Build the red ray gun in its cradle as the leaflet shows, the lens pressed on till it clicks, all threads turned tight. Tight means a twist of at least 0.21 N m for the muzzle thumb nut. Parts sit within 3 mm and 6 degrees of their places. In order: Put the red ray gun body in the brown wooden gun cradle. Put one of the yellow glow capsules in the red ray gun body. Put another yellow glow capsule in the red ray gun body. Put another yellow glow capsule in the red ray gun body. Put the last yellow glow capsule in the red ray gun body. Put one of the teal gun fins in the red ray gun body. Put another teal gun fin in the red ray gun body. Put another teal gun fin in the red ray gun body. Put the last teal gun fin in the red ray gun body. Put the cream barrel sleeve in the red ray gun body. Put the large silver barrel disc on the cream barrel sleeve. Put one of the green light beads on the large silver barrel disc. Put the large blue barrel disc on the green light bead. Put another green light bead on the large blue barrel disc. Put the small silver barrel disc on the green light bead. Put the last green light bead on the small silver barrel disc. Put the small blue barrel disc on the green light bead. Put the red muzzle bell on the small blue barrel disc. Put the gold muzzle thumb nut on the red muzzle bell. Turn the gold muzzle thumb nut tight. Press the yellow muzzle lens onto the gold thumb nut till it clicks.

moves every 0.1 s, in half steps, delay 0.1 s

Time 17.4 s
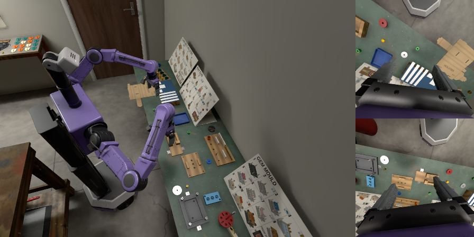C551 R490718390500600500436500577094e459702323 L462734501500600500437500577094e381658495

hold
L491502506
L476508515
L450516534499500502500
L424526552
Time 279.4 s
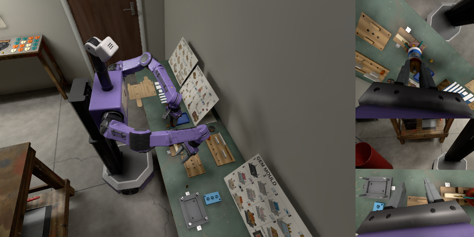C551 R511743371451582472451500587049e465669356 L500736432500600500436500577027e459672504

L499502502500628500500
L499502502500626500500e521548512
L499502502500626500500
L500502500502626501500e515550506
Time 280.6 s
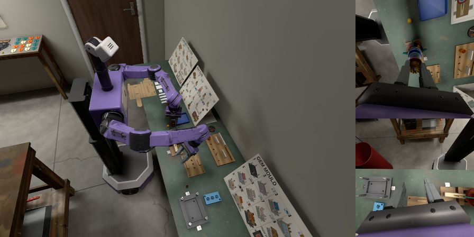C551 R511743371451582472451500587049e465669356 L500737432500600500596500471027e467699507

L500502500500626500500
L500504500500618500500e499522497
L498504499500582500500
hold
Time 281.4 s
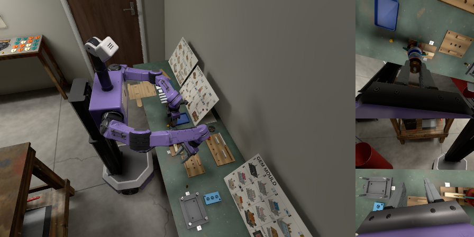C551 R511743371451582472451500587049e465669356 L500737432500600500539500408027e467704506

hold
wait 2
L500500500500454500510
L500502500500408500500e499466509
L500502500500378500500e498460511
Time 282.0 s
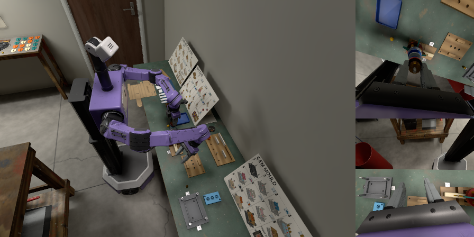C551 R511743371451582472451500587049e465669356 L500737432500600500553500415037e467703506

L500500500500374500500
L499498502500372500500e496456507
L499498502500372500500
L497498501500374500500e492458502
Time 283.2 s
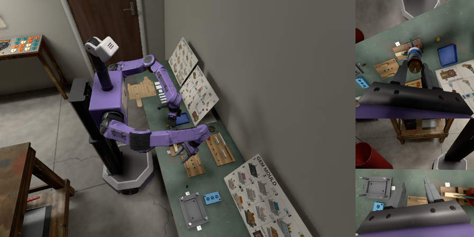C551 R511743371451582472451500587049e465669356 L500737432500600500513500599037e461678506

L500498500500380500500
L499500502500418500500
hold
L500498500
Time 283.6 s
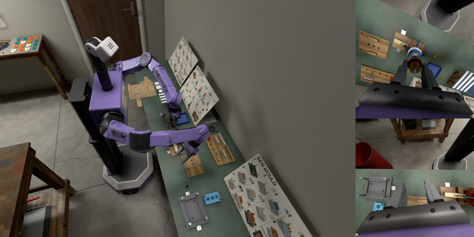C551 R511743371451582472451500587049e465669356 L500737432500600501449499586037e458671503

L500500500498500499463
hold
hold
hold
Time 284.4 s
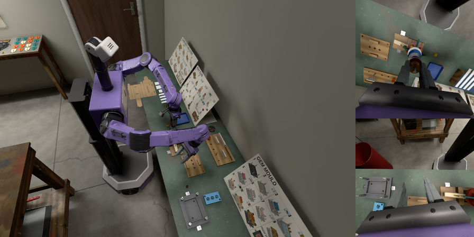C551 R511743371451582472451500587049e465669356 L500736432500600500464500593027e458671504

L500500500500626500500
L500500500500626500500e521546512
L500500500500626500500
L500500500500626500500e518546505
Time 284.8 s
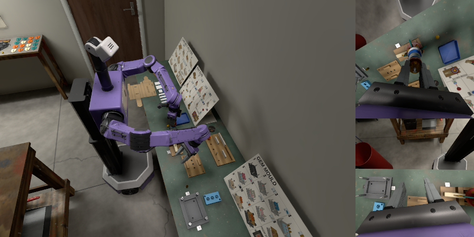C551 R511743371451582472451500587049e465669355 L500736432500600500542500591027e462679507

L500500500500626500500
L500500500500626500500e515548503
L498500499500628500500
L498500499500628500500e511550498
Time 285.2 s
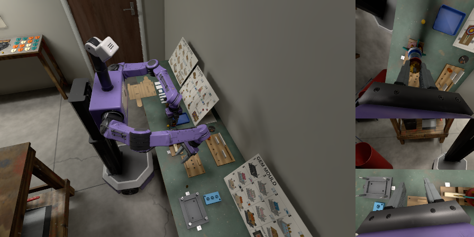C551 R511743371451582472451500587049e465669356 L500737432500600500598500522027e465689508

L498500499500626500500
L500500500500626500500e507552497
L498500499500626500500
L497500501500626500500e504550491
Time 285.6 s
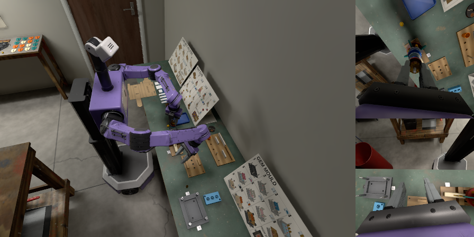C551 R511743371451582472451500587049e465669356 L500737432500600500588500452027e467696508

L497500501500620500500
L500500500500582500500
hold
hold
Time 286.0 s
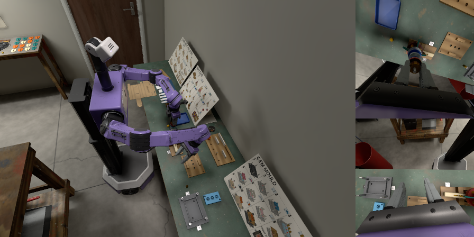C551 R511743371451582472451500587049e465669356 L500737432500600500541500409027e467703506

L497500501500502500500
hold
hold
L500500500
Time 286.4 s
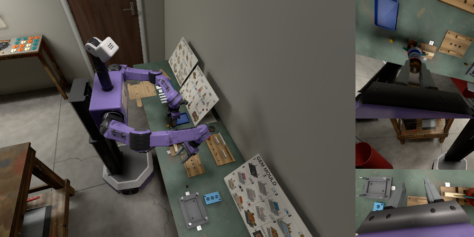C551 R511743371451582472451500587049e465669356 L500737432500600500539500408027e467703506

hold
L500500500500474500510
L500500500500432500509e501480503
L500500500500394500500
L500498500500378500500e497462508
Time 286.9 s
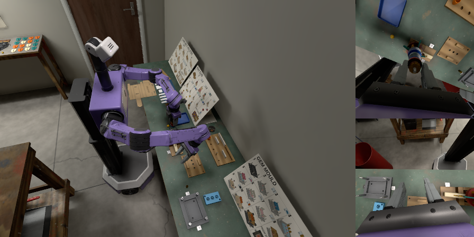C551 R511743371451582472451500587049e465669356 L500737432500600500562500421036e467702507

L499500502500374500500
L499498502500374500500e494456506
L499498502500372500500
L500498500500372500500e490456500
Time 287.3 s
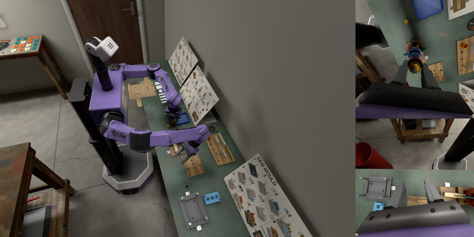C551 R511743371451582472451500587049e465669356 L500737432500600501600500491036e466694508

L500500500500374500500
L500500500500374500500e488460497
L500498500500374500500
L500498500498374499500e486460495
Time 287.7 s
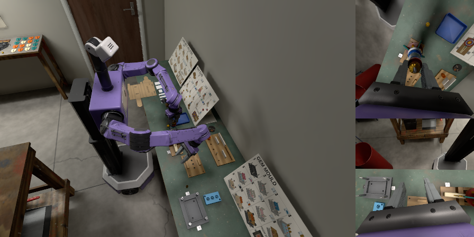C551 R511743371451582472451500587049e465669356 L500737432500600501575499567036e464685508

L500498500498374499500
L499500502498374499500e483460493
L499500502499398502500
L499500502499442502500
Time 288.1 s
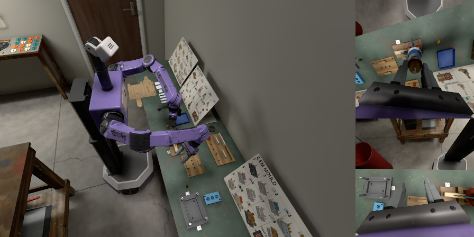C551 R511743371451582472451500587049e465669356 L500737432500600500503500600036e461677506

L500498500
L500498500500496500500
L500500500500500500464
L500500500
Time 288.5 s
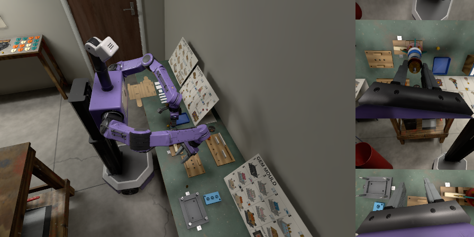C551 R511743371451582472451500587049e465669356 L500737432500600500487500599033e460675505

hold
hold
L500500500500526500500
L500500500500568500500e512524508
L500500500500606500500
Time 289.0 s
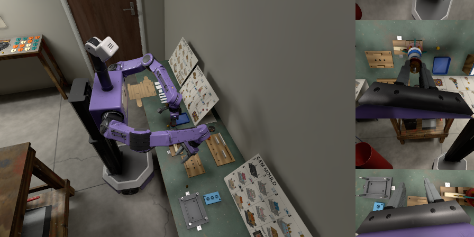C551 R511743371451582472451500587049e465669356 L500737432500600500491500600027e460675505

L500500500500622500500e520546513
L500500500500626500500
L500500500500626500500e517548507
L500500500500626500500
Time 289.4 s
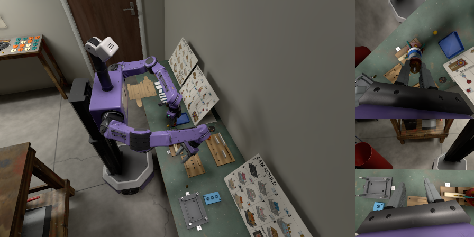C551 R511743371451582472451500587049e465669355 L500737432500600500559500581027e463682507

L500500500500626500500e512548503
L500500500500626500500
L498500499500628500500e509550501
L498502499500628500500
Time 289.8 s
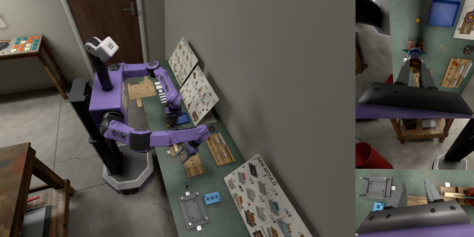C551 R511743371451582472451500587049e465669356 L500737432500600501599500512027e466690508

L498502499500626500500e506548494
L500502500500626500500
L500502500499626502500e503546492
L500502500500602500500
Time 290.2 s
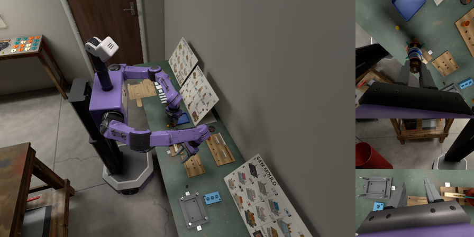C551 R511743371451582472451500587049e465669356 L500737432500600500577500436027e467699507

L497502501500560500500
hold
hold
hold
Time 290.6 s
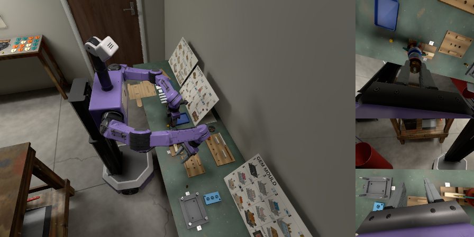C551 R511743371451582472451500587049e465669355 L500737432501600500539500408027e467703506

L500500500500454500510e500490500
L500500500500408500500
L500500500500378500500e497460508
L499498502500372500500
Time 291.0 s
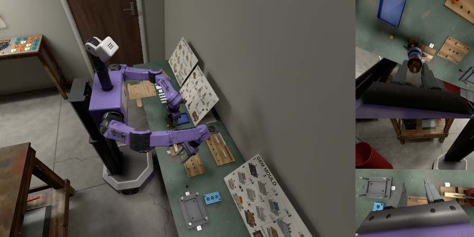C551 R511743371451582472451500587049e465669355 L500737432500600500561500421037e467701507

L499500502499372502500e496458507
L502500501499374502500
L500500500500374500500e492460502
L500498500500374500500
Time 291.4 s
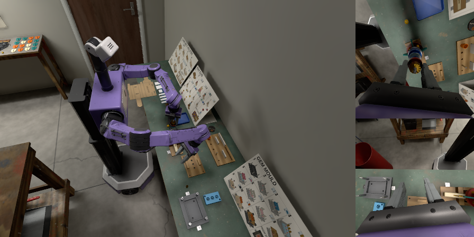C551 R511743371451582472451500587049e465669356 L500737432500600500600500491037e466693508

L498498499500374500500e488458499
L500498500500374500500
L499500502500374500500e486458495
L499500502500374500500
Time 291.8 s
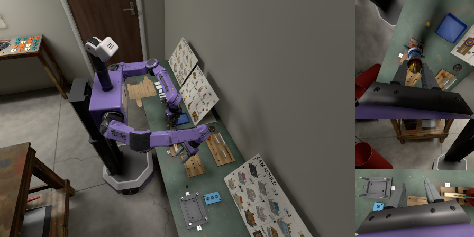C551 R511743371451582472451500587049e465669356 L500737432500600501575500566037e464684507

L500500500498374499500e483460493
L500498500498380499500
L500498500500418500500
L500498500499462502500
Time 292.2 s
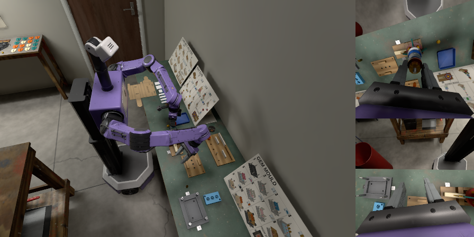C551 R511743371451582472451500587049e465669356 L500737432500600500504500600037e461676506

hold
L500500500500500500463
hold
hold
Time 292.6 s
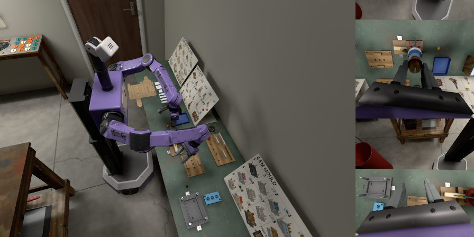C551 R511743371451582472451500587049e465669356 L500737432500600500487500599027e460674505

hold
L499500502500508500500
L499500502500546500500e510520509
L499500502500588500500
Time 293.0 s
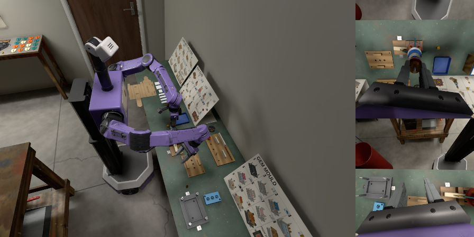C551 R511743371451582472451500587049e465669356 L500737432500600500490500600027e460674505

L500500500500616500500e521546512
L500500500500626500500
L500500500500626500500e517546507
L499500502500626500500
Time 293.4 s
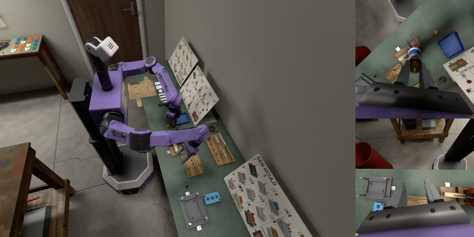C551 R511743371451582472451500587049e465669355 L500737432500600500567500574027e464683508

L499500502500626500500e514548505
L499500502500628500500
L500500500500628500500e511548498
L500500500500626500500
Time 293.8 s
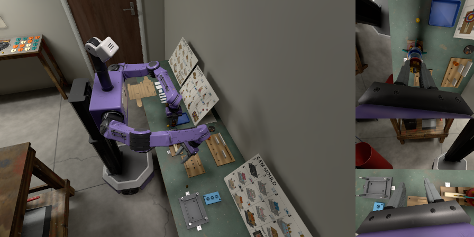C551 R511743371451582472451500587049e465669356 L500737432500600500600500501027e466692508

L498500499500626500500e507548493
L497500501500626500500
L497500501500626500500e504552491
L500500500500620500500
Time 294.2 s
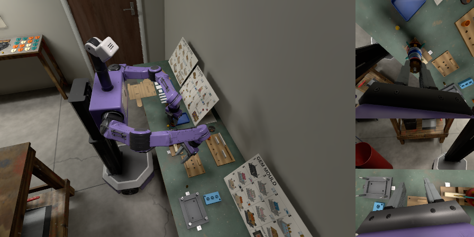C551 R511743371451582472451500587049e465669356 L500737432500600500570500428027e467700507

L500500500499582502500
hold
L498500499500508500500
hold
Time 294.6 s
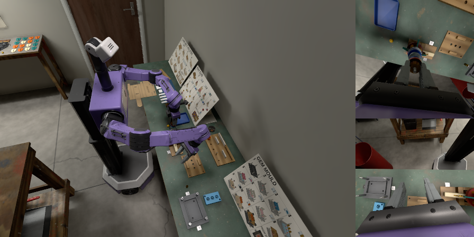C551 R511743371451582472451500587049e465669356 L500737432500600500540500408027e467704506

hold
L500500500
L500500500500492500510
L500500500500454500509e499490504
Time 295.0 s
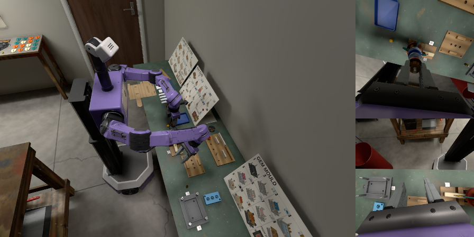C551 R511743371451582472451500587049e465669356 L500737432500600500541500409037e467703506

L500500500500412500500
L499500502500384500500e498458511
L499498502500376500500
L499498502499374502500e496456507
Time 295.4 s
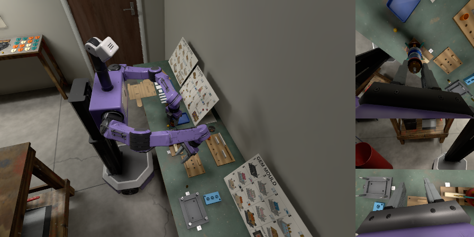C551 R511743371451582472451500587049e465669356 L500737432500600501582500443036e467699507

L500498500500372500500
L500500500500372500500e492460502
L500500500500374500500
L500500500498374499500e490460500
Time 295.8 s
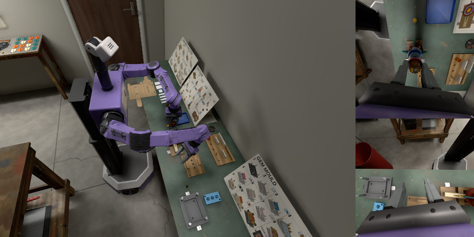C551 R511743371451582472451500587049e465669356 L500737432500600501595500531036e465688508

L500498500500374500500
L500498500500374500500e486460495
L500498500500374500500
L500500500498374499500e483460493
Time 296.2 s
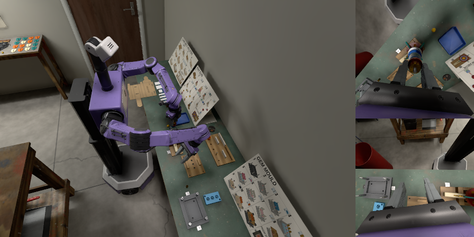C551 R511743371451582472451500587049e465669356 L500737432500600501551500586036e463682507

L499498502498380499500
L499498502499418502500
L499498502499462502500
L500500500
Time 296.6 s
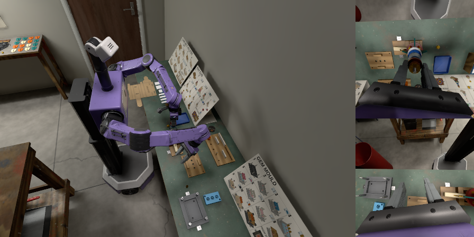C551 R511743371451582472451500587049e465669356 L500737432500600500488500599036e460675505

L500500500500500500464
hold
hold
hold
L500500500500508500500
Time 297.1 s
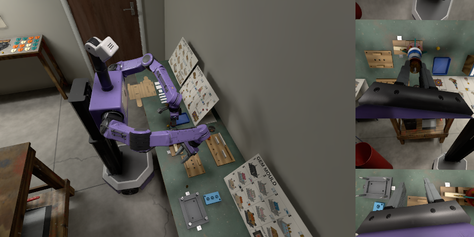C551 R511743371451582472451500587049e465669356 L500737432500600500487500599027e460674505

L500500500500546500500e510520507
L500500500500588500500
L500500500500618500500e520544513
L500500500500626500500
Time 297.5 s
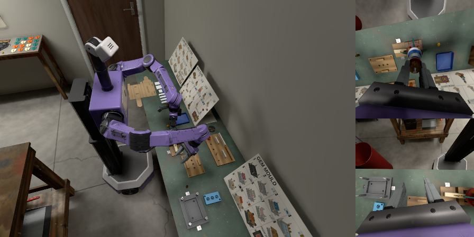C551 R511743371451582472451500587049e465669356 L500737432500600500513500599027e461677506

L500500500500626500500e518548510
L500500500500626500500
L500500500500626500500e514548505
L500500500500626500500
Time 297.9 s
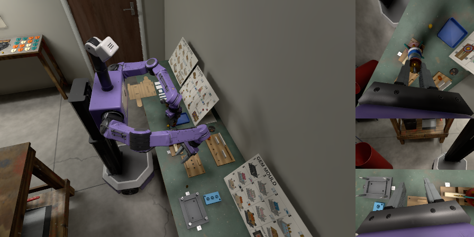C551 R511743371451582472451500587049e465669355 L500737432500600500586500550027e465687508

L498500499500626500500e510548500
L498500499500628500500
L498500499500628500500e507550493
L500500500500626500500
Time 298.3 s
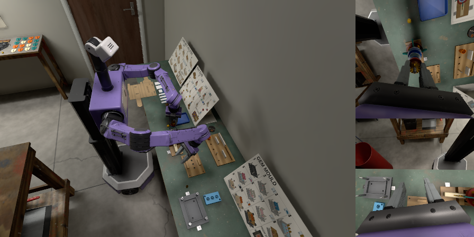C551 R511743371451582472451500587049e465669355 L500737432500600500598500481027e466694508

L498500499500626500500e504550491
L498500499500620500500
L498500499499582502500
L500500500499538502500
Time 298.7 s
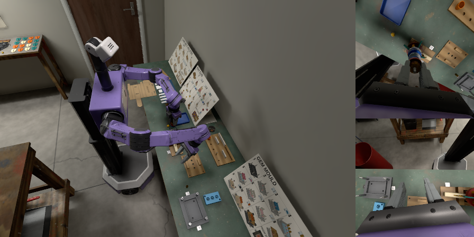C551 R511743371451582472451500587049e465669356 L500737432501600500554500416027e467702507

hold
hold
hold
L497500501500454500510e501488503
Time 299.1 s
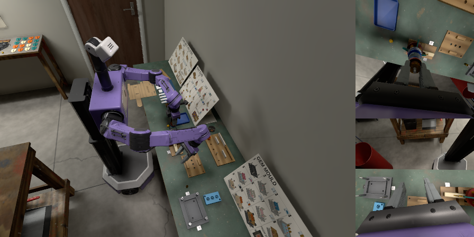C551 R511743371451582472451500587049e465669356 L500737432500600500540500408027e467703506

L497500501500408500500
L499500502500378500500e499460509
L502500501500374500500
L500500500499374502500e495456504
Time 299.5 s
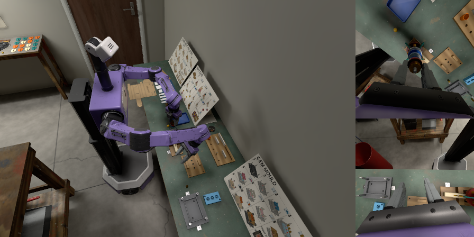C551 R511743371451582472451500587049e465669356 L500737432500600500588500452037e467697508

L502498501500374500500e493456503
L500498500500374500500
L500498500500374500500e490456500
L499500502500374500500
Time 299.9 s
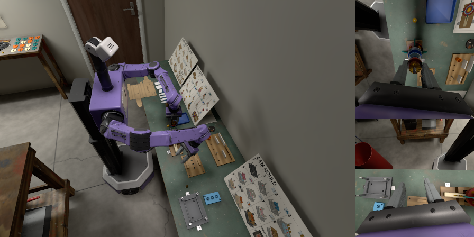C551 R511743371451582472451500587049e465669356 L500737432500600501598500521037e466691508

L499500502500374500500e487460498
L500498500500374500500
L498498499498374499500e486460493
L500498500498374499500
